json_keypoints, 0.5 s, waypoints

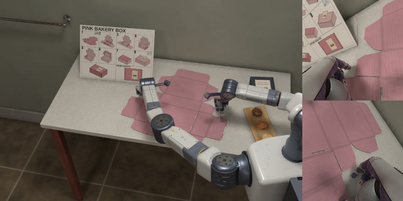R 611 90 39, -24 -2 -97, 97 8 -24, 34, tips 15 13 125, 15 80 126, 7 44 75, -10 40 66, -21 39 60. L 769 436 33, -3 2 -100, -99 -10 3, 72, tips 15 12 123, 15 -106 124, 6 -44 74, -10 -40 66, -21 -39 60. Camera -699 514 1540, 69 -5 -72, -12 -99 -5
{"right": {"points": [639.5, 92.9, 155.5, 584.7, 88.2, 45.6, 636.4, 92.5, 32.6], "thumb": [14.8, 13.4, 124.6], "index": [14.9, 79.9, 125.6], "middle": [6.6, 43.8, 74.7], "ring": [-9.8, 40.0, 65.8], "little": [-21.3, 39.3, 59.8]}, "left": {"points": [772.3, 434.2, 152.9, 722.8, 431.5, 34.4, 814.2, 441.0, 31.6], "thumb": [15.1, 12.3, 123.0], "index": [15.3, -105.6, 123.7], "middle": [6.4, -43.8, 74.3], "ring": [-9.8, -40.2, 66.3], "little": [-21.1, -39.3, 59.5]}}

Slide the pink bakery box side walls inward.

{"right": {"points": [638.8, 96.3, 136.9, 583.8, 91.5, 27.0, 636.0, 95.9, 13.9], "thumb": [14.7, 12.8, 124.8], "index": [14.8, 80.1, 125.6], "middle": [6.6, 43.8, 74.8], "ring": [-9.9, 40.0, 65.9], "little": [-21.1, 39.4, 59.0]}, "left": {"points": [769.2, 436.9, 132.4, 721.8, 434.9, 13.0, 813.1, 445.0, 12.0], "thumb": [15.1, 12.0, 123.1], "index": [15.6, -105.7, 124.2], "middle": [6.4, -43.7, 75.0], "ring": [-9.7, -40.2, 66.5], "little": [-20.8, -39.4, 59.5]}}
